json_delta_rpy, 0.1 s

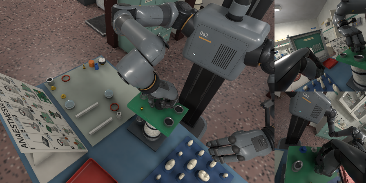R 504 -30 233, -1 1 -100, -76 65 1, 31, tips 17 22 124, 26 71 124, 6 70 125, -13 41 66. L 529 177 236, 23 -53 -82, -84 32 -44, 0, tips 16 -38 123, 24 -49 124, 6 -50 124, -13 -51 121. Base. Camera 849 101 723, -53 -35 -77, -62 78 7

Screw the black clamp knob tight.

{"right": {"position": {"x": 0.0, "y": -0.9, "z": 0.1}, "rotation": {"roll": -0.4, "pitch": -0.2, "yaw": -2.4}, "grip": 0.16, "thumb": {"thumb_x": -0.1, "thumb_y": -1.8, "thumb_z": 0.1}, "index": {"index_x": -0.1, "index_y": 4.4, "index_z": 0.1}, "middle": {"middle_x": 0.0, "middle_y": -2.5, "middle_z": 0.2}}}
